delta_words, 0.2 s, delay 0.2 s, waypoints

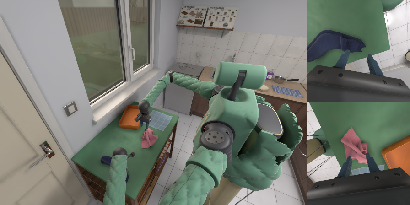R -59 841 826, 0 100 0, -89 0 46, 42. L -182 926 475, -1 100 3, 46 3 -89, 54. Base. Camera 1824, 1 58 81, 100 -2 0

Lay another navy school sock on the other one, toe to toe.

R left 1 tipaway 0 L right 6 down 64 near 6 tipaway 4 tipleft 2 B500500499
